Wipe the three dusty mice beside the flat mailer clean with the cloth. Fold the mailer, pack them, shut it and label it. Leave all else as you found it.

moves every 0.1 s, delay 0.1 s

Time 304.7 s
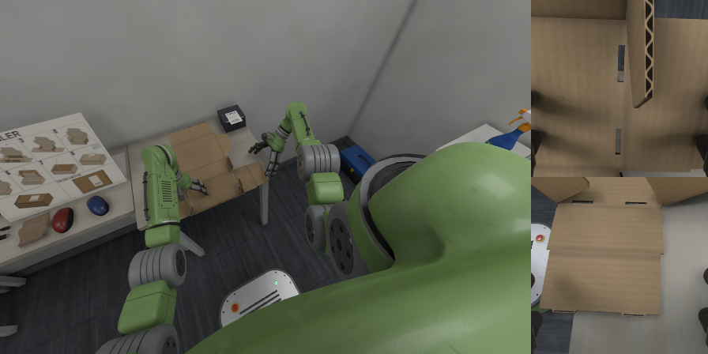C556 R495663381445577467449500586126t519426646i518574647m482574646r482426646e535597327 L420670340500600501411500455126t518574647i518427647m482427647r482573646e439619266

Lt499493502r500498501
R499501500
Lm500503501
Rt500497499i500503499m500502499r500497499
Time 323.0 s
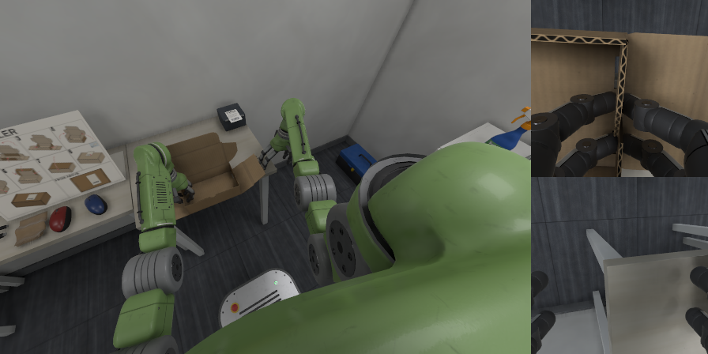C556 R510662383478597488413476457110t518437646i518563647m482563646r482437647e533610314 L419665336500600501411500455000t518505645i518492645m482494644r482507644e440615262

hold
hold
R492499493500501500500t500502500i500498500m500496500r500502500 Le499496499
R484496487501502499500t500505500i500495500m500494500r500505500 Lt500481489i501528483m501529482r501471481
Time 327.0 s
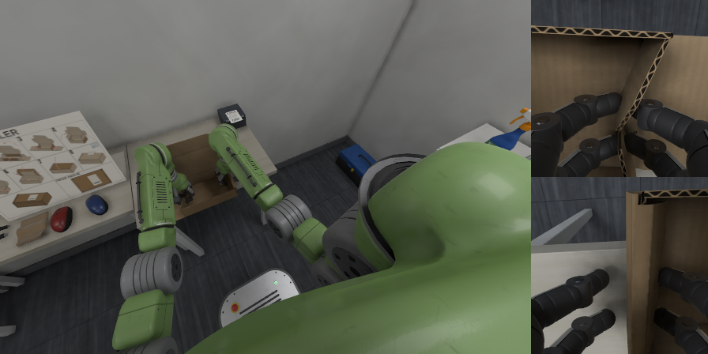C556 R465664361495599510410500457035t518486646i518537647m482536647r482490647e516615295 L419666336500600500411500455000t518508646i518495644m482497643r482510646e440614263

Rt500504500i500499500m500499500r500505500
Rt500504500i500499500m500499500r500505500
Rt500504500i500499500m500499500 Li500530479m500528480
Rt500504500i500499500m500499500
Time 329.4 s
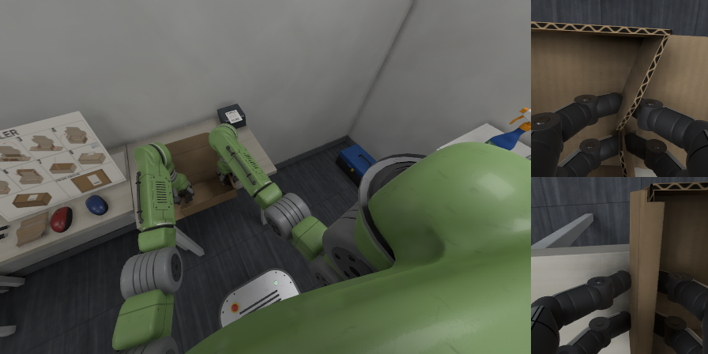C556 R466666361497600506410500457008t518502642i518525645m482525645r482503643e514615297 L419666336499600500411500455000t518508647i518496644m482498643r482510646e440614263

R499511499496499498500i500501500r500504499
R498509499497499498500t500498501r500503499
R499508499i500502501m500501500r500502499 Li499530478m499529479r499470483
R500507499498500499500r500503499
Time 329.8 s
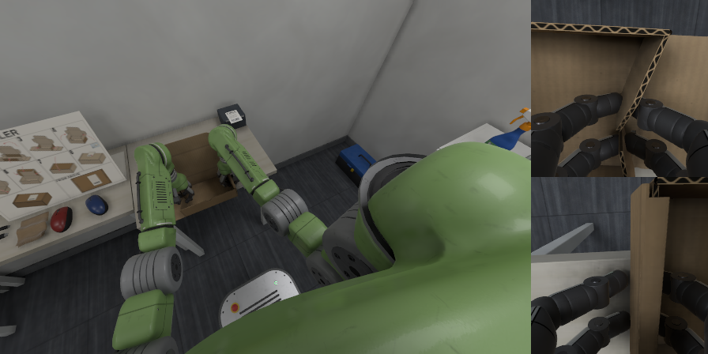C556 R465669361499600502410500456011t518499643i518525644m482525645r482502644e513614300 L419666336499600500411500455000t518508647i518496644m482498643r482510646e440614263

R500507499r500503499
Rt500502500i500500501m500499500r500506498
R500500500500500500500r500506498 L500500500500500500500
Rm500499501
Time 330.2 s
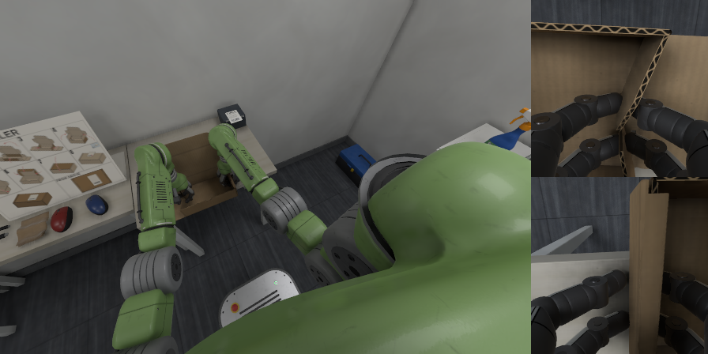C556 R465669361499600500410499456010t518499644i518525644m482525644r482502644e513613300 L419666336499600500411500455000t518508647i518496644m482498643r482510646e440614263

Rr500506498
hold
hold
hold
hold
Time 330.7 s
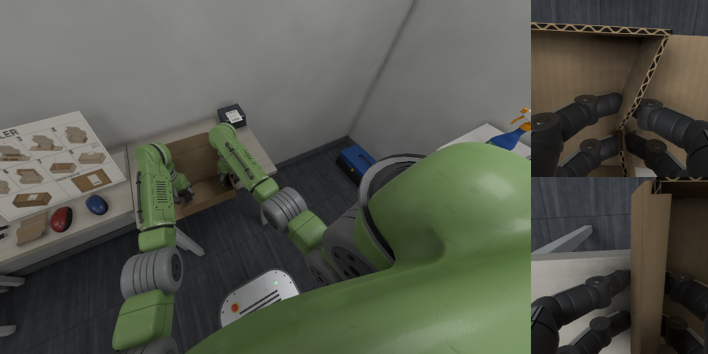C556 R466669361499600500410499456010t518500644i518526645m482526645r482503645e513613300 L419666336499600500411499455000t518509647i518496644m482498643r482511646e440614262

hold
Lt502478488i499531477m499529478r499470483
Li499531477m499529478r499470483
Rr500505498 Li499531477m499529478r499470483
Li499531478m499529479r499470484
hold
hold
hold
hold
hold
hold
hold
hold
hold
Lt501478488i499531477m499529478r499470484
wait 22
R500504499 Lt500482492i499526482m499525483r499476489
R500507499t500504498i500493498m500492498r500510494 Lt500493497i500511494m500510494r500490496
R501508499t500509495i500486496m500485495r500517489 Lt500501500i500499500m500499500r500499500
R501510499t500509495i500485496m500484495r500518488 L500499499r500501500
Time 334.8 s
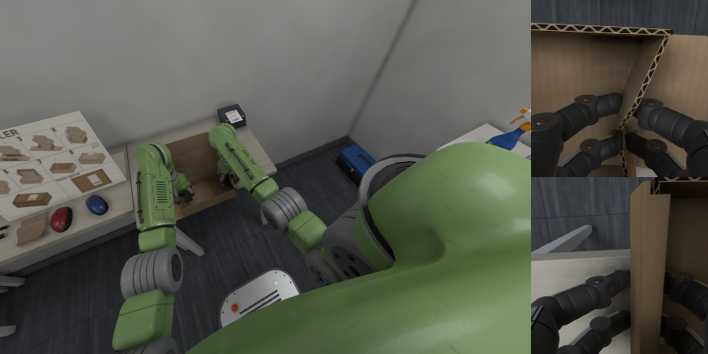C556 R465669361498600500410499456007t518502643i518525644m482525645r482503645e513614300 L419666336499600500411499455000t518510647i518495644m482497643r482512647e440614263

Rr500518489 L497493498t501501500i500499500m500499500r500501500
L494486497t500502499i500499499m500499499r500502499
L493480497t500505499i500495500m500495500r500504499
L493480496500501499500t500511499i500487501m500486502r500511499
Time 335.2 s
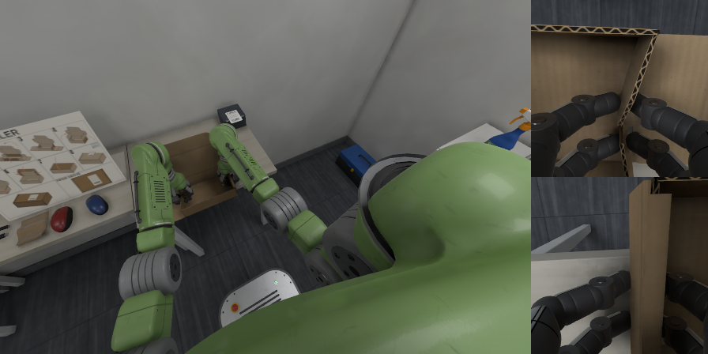C556 R465669362498600500410498456005t518503642i518524643m482524644r482504644e513614300 L418662336499600500411500455003t518512647i518493644m482495643r482514646e439612263

L493481496t500515500i500481502m500480503r500515500
L493481496t500516500i500479502m500478503r500517501
L492481495t500517500i500479501m500478501r500518500
L491482494500501499500t500517500i500480501m500479501r500518500
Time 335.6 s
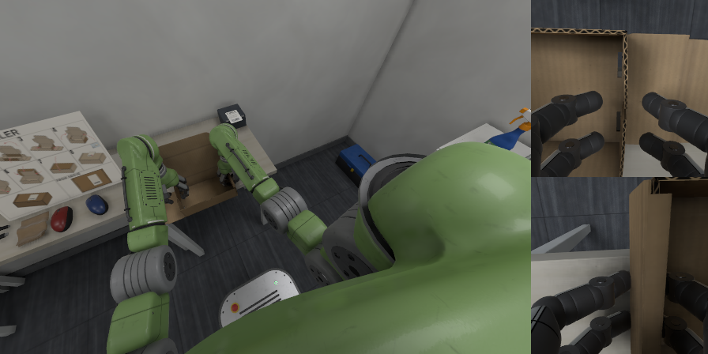C556 R465669362498600500410498456005t518503642i518524643m482524644r482504644e513614301 L415654334500600501410501456041t518530647i518473646m482473646r482530647e438608262

L486486490501501497500t500517500i500480500m500480500r500519500
L481491485502500495500t500517500i500481500m500481500r500519500
L476498481502500494500t500517500i500481500m500481500r500519500
L475503480502500493500t500514500i500486500m500485500r500514500
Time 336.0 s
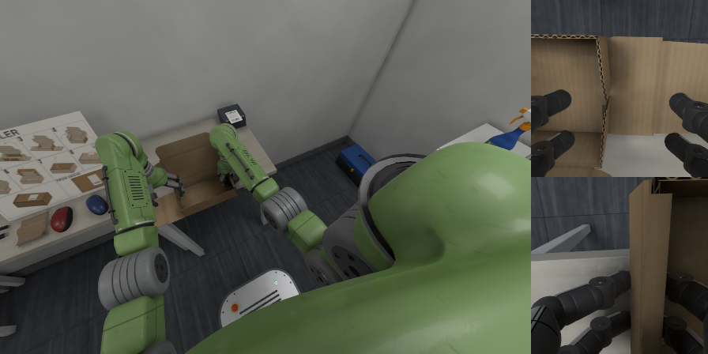C556 R465669362498600500410498456005t518503642i518524643m482524644r482504644e513614301 L409649329505600503410506457087t518552647i518449647m482449647r482553647e434607259

L475506479502499493500r500507500
L476508478502497493500
L477511477501496493500
L479513477501495493500i500499500
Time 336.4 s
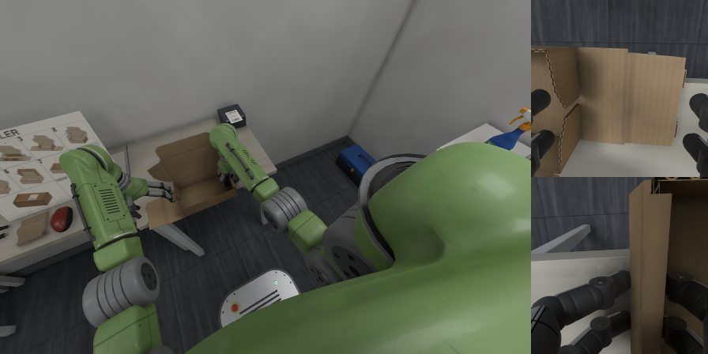C556 R465669362498600500410498456005t518503642i518524643m482524644r482504644e513614301 L399651320515599506412517455109t518563647i518438647m482437647r482563647e429608253

L480514478500494493500
L481515478500493494500
L481515478500493494500
L482515477500493493500
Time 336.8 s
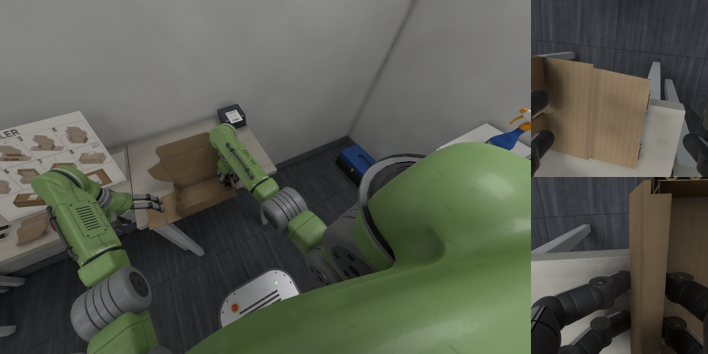C556 R465669362498600500410498456005t518503642i518524643m482524644r482504644e513614301 L391657311524597509419525448110t518563647i518437647m482437647r482563647e426611249

L482515477499494493500
L482515477499494493500e489501492
L482515477500494493500e489501492
L483516477500493493500e488502492
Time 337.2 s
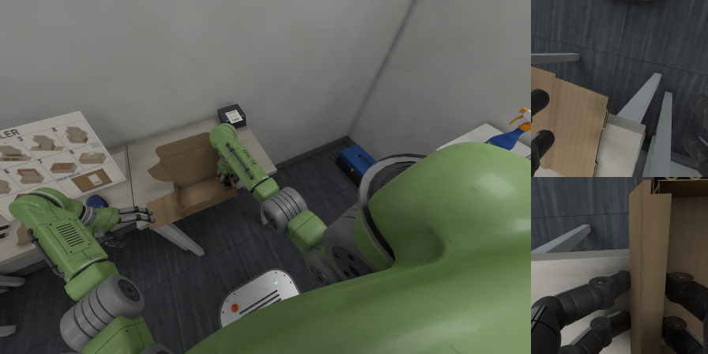C556 R465670362498600500410498456005t518503642i518524643m482524644r482504644e513614301 L383664301533594511427533441110t518563647i518437647m482437647r482563647e421612245

L485518480500494493500e488503493
L488520484501496493500
L493521490501498492500
L498522495501499492500
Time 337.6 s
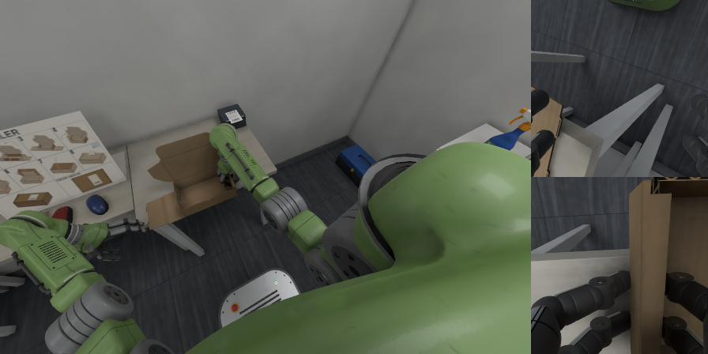C556 R465669362498600500410498456005t518503642i518524643m482524644r482504644e513614301 L378671294542589515435542436110t518563647i518437647m482437647r482563647e415614243

L501523499502500493500
L502522501502500493500
L503522501502501493500
L503520502502501494500
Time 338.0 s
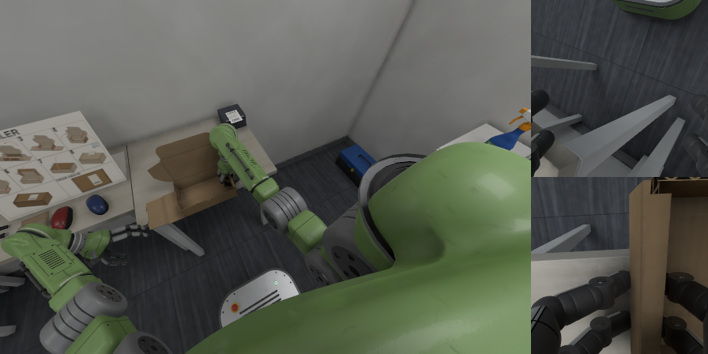C556 R465669362498600500410498456005t518503642i518524643m482524644r482504644e513614301 L378680293553583517441550437110t518563647i518437647m482437647r482563647e410616245

L506516503502500496500
L509510504501500497500
L512505505
L512499506500500501500
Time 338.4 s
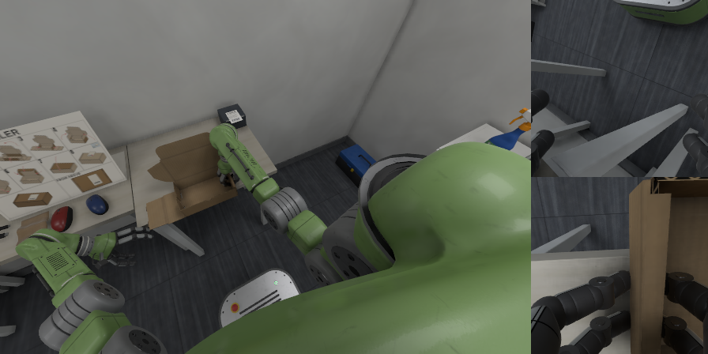C556 R466669362498600500410498456005t518503642i518524643m482524644r482504644e513614301 L381686294558579518444555439110t518563647i518437647m482437647r482563647e410618246

L509482504498499507500
L506466502496499513500
L506455502495498518500
L508453504495499521500
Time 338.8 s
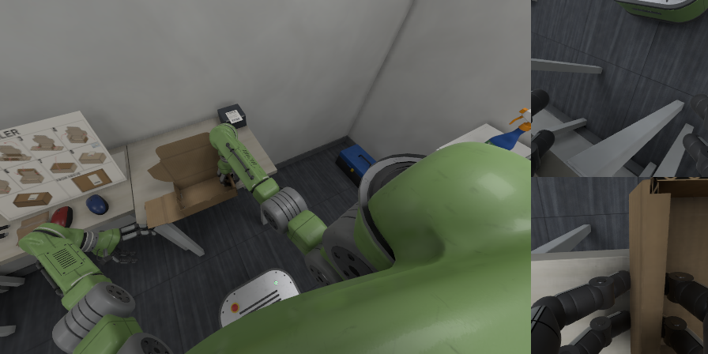C556 R466669362498600500410498456005t518503642i518524643m482524644r482504644e513614301 L384678296547587516438546436110t518563647i518437647m482438647r482563647e420618243

L511454507495502522500
L514456511495506521500
L516460515495512520500m500498499
L518463518495517518500
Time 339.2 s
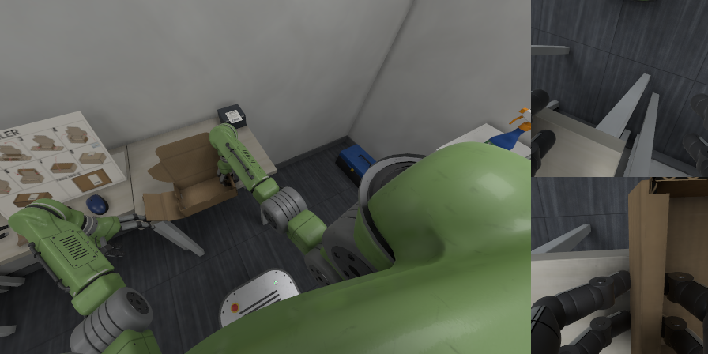C556 R465669362498600500410498456005t518503642i518524643m482524644r482504644e513614301 L387660299519598509425520437110t518563647i518437647m482438647r482563647e431613242

L522469520495518514500
L525476521496515510500
L529484519497509505500m500498499e510494507
L530489517499504502500m500498499
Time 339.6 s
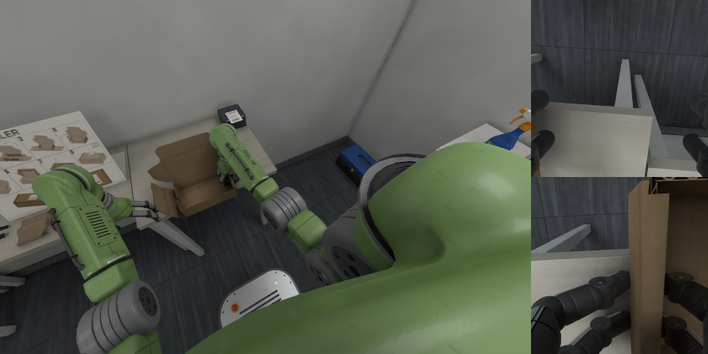C556 R465669362498600500410498456005t518503642i518524643m482524644r482504644e513614301 L396648306501600501411501455110t518563647i518437647m482438647r482563647e436607245

L520495510
L506500503501501499500
L486511493502501495500m500498500
L470522486503500492500m500498500
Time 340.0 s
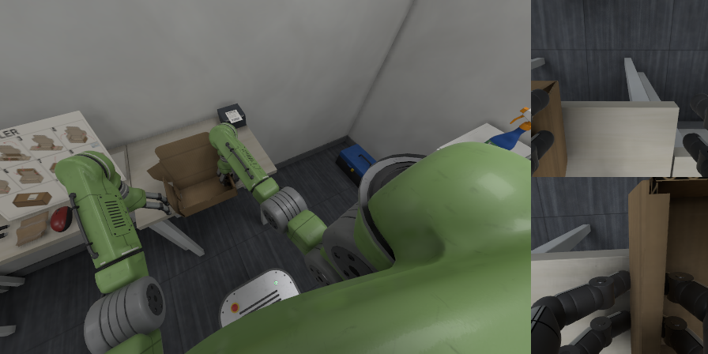C556 R465669362498600500410498456005t518503642i518524643m482524644r482504644e513613301 L402646309501600501410501457110t518563647i518437647m482437646r482563647e437608245

L462528482504500490500
L460529482505500490500
L461528483505500491500
L463526487505499492500m500501501
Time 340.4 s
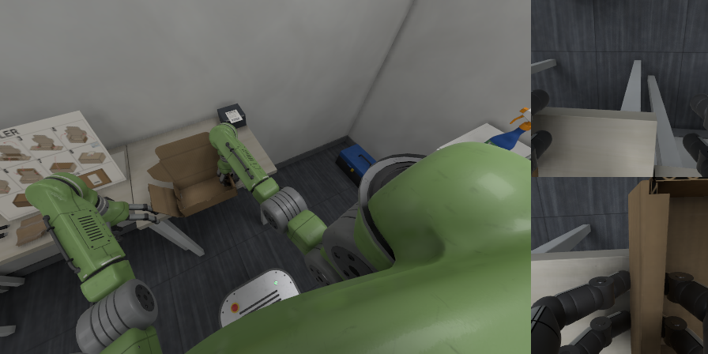C556 R465669362498600500410498456005t518503642i518524643m482524644r482504644e513614301 L387657302516599507411517458110t518563647i518437647m482435646r482563647e428613244

L468518506503500494500
L474509526
L478502540501500500500m500501500
L482499541
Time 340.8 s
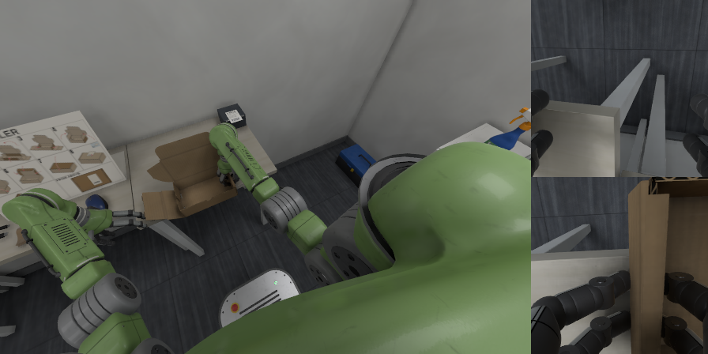C556 R465669362498600500410498456005t518503642i518524643m482524644r482504644e513614301 L375664307524597510413526458110t518563647i518437647m482436647r482563647e416612252

L489498527
L496498511
hold
L502499501
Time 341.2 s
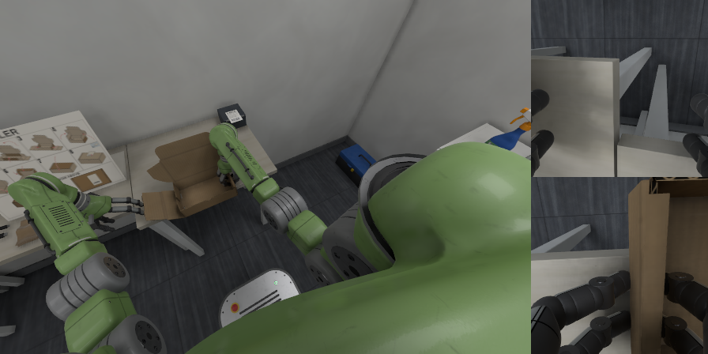C556 R465669361498600500410498456005t518503642i518524643m482524644r482504644e513614300 L370663316523597511413526458110t518563647i518437647m482437647r482563647e412610257

hold
L501500501
L500500502
L501500503
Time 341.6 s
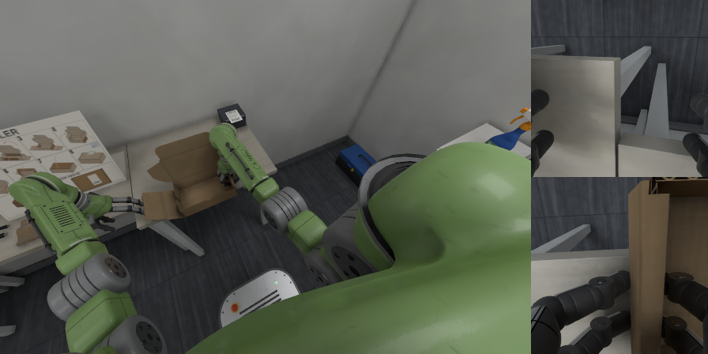C556 R465669362498600500410498456005t518503642i518524643m482524644r482504644e513613301 L370664316523597511413525458110t518563647i518437647m482437647r482563647e412610257

L501500502
hold
hold
L511494502499499502500t500496500i500504500m500504500r500496500
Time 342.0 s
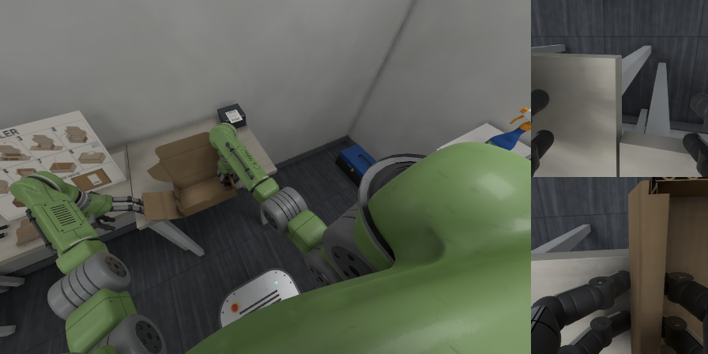C556 R465669362498600500410498456005t518503642i518524643m482524644r482504644e513613301 L370664316523597511413525458110t518563647i518437647m482437647r482563647e412610257

L522487504498498503500t500495500
L526479507497499505500i500504500m500504500r500496500
L524474510496500507500t500497500i500505500m500504500r500496500
L524473512495500509500i500505500m500504500r500496500
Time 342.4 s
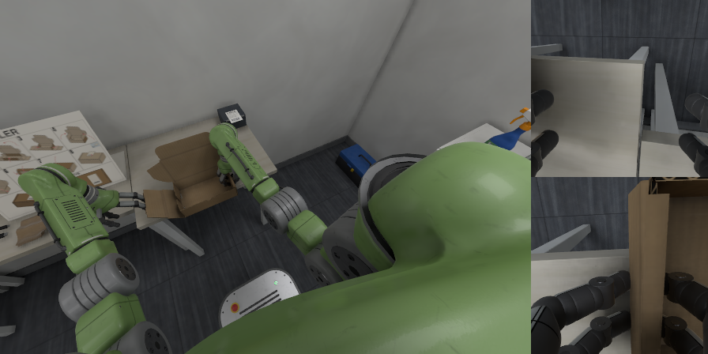C556 R465669362498600500410498456005t518503642i518524643m482524644r482504644e513613301 L379656319515598508412517456100t518558647i518442647m482442647r482558647e419609257

L525476513495500509500t500498500i500505500m500504500r500496500
L526480513495500509500t500497500i500505500m500504500r500496500
L528483514496500508500t500497500i500505500m500504500r500496500
L530488515497500505500t500497500i500505500m500504500r500496500
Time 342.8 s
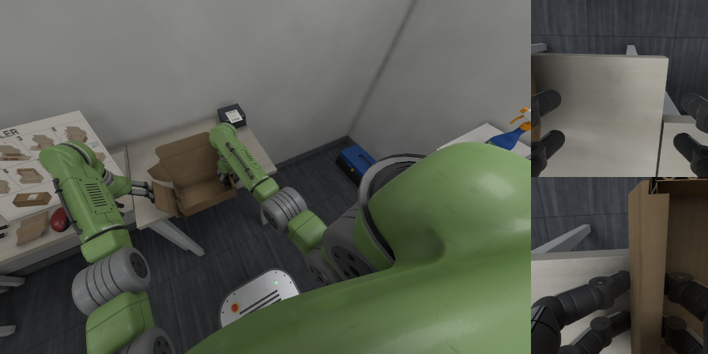C556 R465669362498600500410498456005t518503642i518524643m482524644r482504644e513613301 L389647324502600502411503455091t518555647i518448647m482448647r482553647e427606260

L531492515t500497500i500505500m500504500r500496500
L530492516t500496500i500505500m500504500r500495500
L530492516t500496500i500505500m500504500r500495500
L529496514502500501500t500496500i500505500m500504500r500495500e512497504
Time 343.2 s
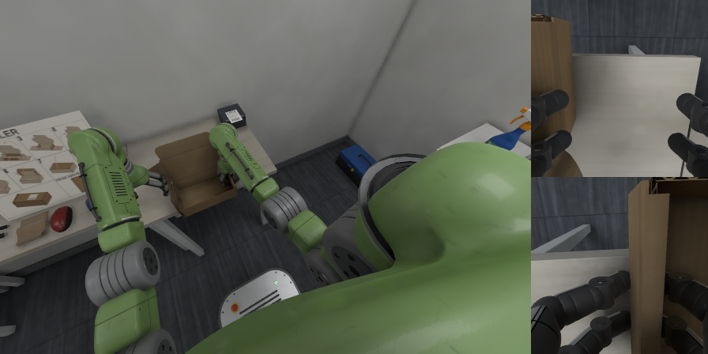C556 R465669362498600500410498456005t518503642i518524643m482524644r482504644e513613301 L401644330500600500411501455080t518550647i518454647m482454647r482548647e432604264

L528501513503500501500t500496500i500505500m500504500r500495500e513502498
L526508511504500502500t500496500i500505500m500504500r500495500
L524514511505500502500t500496500i500505500m500505500r500495500
L521519509504500501500t500496500i500505500m500505500r500495500
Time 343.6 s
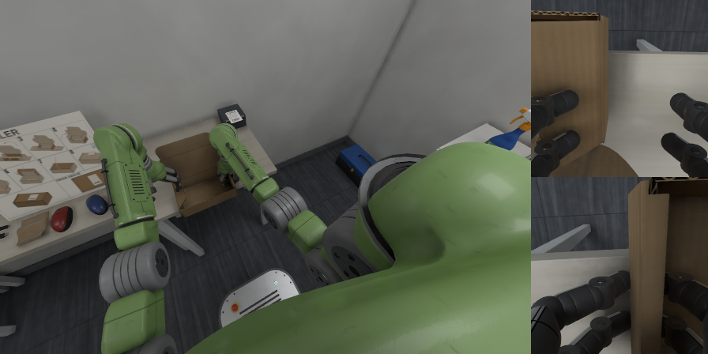C556 R465669362498600500410498456005t518503642i518524643m482524644r482504644e513614301 L412647335498600506411500455066t518546647i518463646m482461647r482542647e437608263

L517520508503500501500t500496500i500505500m500505500r500495500
L512521506502500501500t500495500i500504501m500505500r500495500
L509521504502500501500t500495500i500504501m500505500r500495500
L505520502t500495500i500503501m500505500r500495500
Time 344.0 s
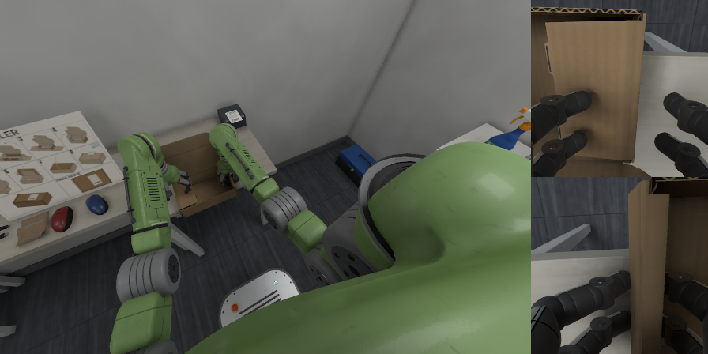C556 R465669362498600500410498456005t518503642i518524643m482524644r482504644e513614301 L417655338496600509411501455052t518540647i518472646m482467647r482537647e440614262

L503519501t500495500i500504501m500506500r500495500
L500516500t500495500i500504501m500506500r500495500
L497514499t500495500i500499501m500506500r500495500
L496512499t500495500i500499500m500506500r500495500
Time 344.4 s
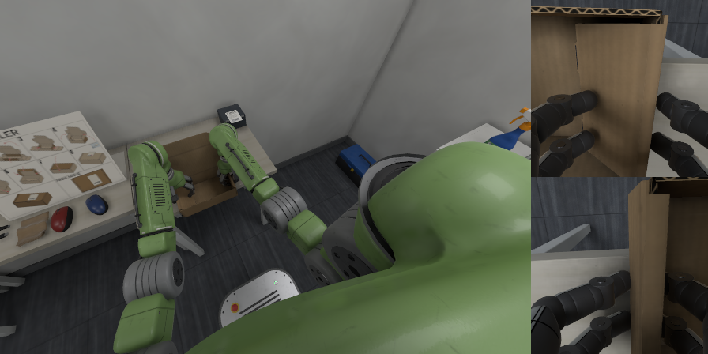C556 R465669362498600500410498456005t518503642i518524643m482524644r482504644e513614301 L418661338496600509411501455043t518534647i518475647m482474647r482531647e440617261

L496510498t500495500m500506500r500495500
L496508498t500495500m500506500r500495500
L497506498t500495500m500501500r500494500
L497505498t500495500r500495500
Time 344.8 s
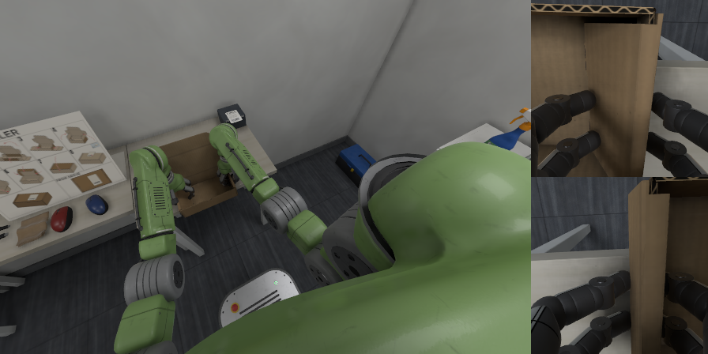C556 R465669362498600500410498456005t518503642i518524643m482524644r482504644e513614301 L416664337496599509411501455038t518527647i518474647m482478647r482525647e440619260

L497504498t500495500r500494500
L496503498t500495500r500494500
L496501499t500495500r500494500
L496500499t500495500r500494500
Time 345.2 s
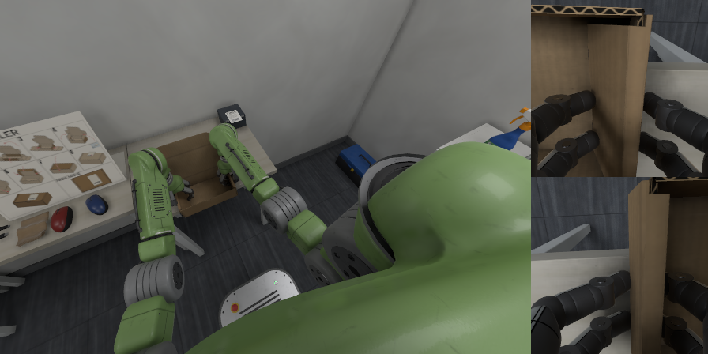C556 R465669362498600500410498456005t518503642i518524643m482524644r482504644e513614301 L415665337496599509411501455032t518521647i518473647m482476647r482518647e440620259

L497500499t500495500m500501499r500494500
L498500499t500495500r500494500
Lt500495500r500494500
L499500500t500495500m500501500r500499500
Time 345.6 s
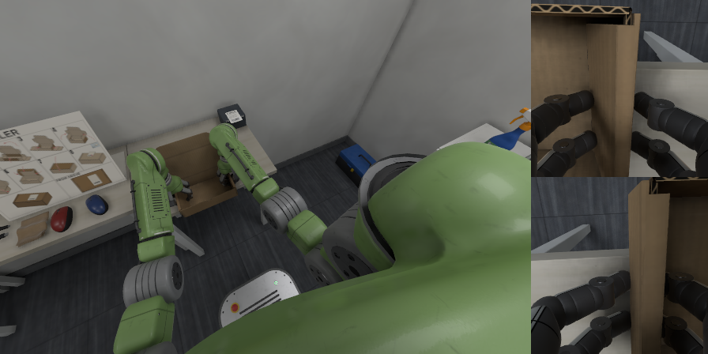C556 R465669362498600500410498456005t518503642i518524643m482524644r482504644e513614301 L414665336496599509411501455027t518515647i518472647m482474647r482513648e439620259

Lt500495500r500500499
Lt500499500r500497499
Lt500491496i500516496m500516495r500483493
Lt500483490i500529489m500530488r500471485
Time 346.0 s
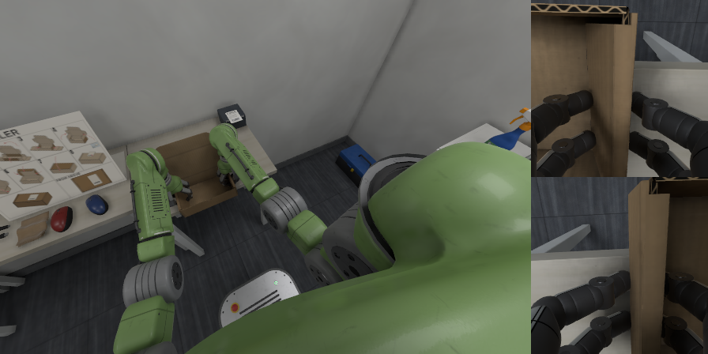C556 R465669362498600500410498456005t518503642i518524643m482524644r482504644e513614301 L414665336496599509411501455023t518512647i518473647m482475647r482511647e439620259

Lt500476486i500537483m500537482r500465478
Li500533485m500534484
Lt500480489i500525488m500527487r500468480
Li500519492m500522490
